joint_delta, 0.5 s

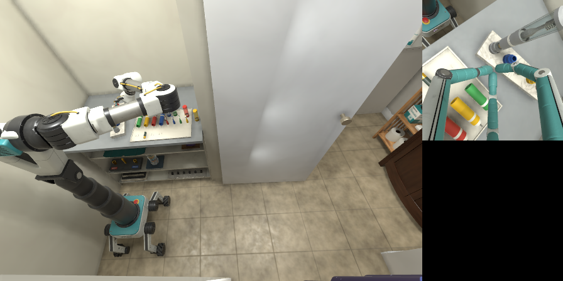R joints 80 69 -93 125 104 -55 23, 448 -148 175, -3 58 -81, 92 34 21, 4, tips 0 -7 200, 10 6 199, -5 4 200. Torso joints 479. Base. Camera -407 -776 998, 59 7 -81, -2 -100 -9

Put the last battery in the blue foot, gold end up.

R494538426654173432362499t500500500i500500500m500499500
